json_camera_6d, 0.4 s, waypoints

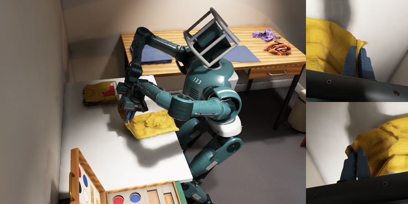R -165 11 1510, -37 79 49, 88 13 46, 4. L -125 89 1415, -35 80 49, -89 -11 -44, 6. Base. Camera 1100, 4 -78 -63
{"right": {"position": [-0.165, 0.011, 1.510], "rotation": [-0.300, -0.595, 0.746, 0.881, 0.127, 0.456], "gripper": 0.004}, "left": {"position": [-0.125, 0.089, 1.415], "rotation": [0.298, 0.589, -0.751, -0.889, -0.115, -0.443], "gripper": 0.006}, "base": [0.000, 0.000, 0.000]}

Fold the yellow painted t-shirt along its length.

{"right": {"position": [-0.128, -0.010, 1.508], "rotation": [-0.311, -0.590, 0.745, 0.839, 0.197, 0.506], "gripper": 0.004}, "left": {"position": [-0.087, 0.068, 1.414], "rotation": [0.305, 0.588, -0.749, -0.851, -0.184, -0.492], "gripper": 0.005}, "base": [0.000, 0.000, 0.000]}
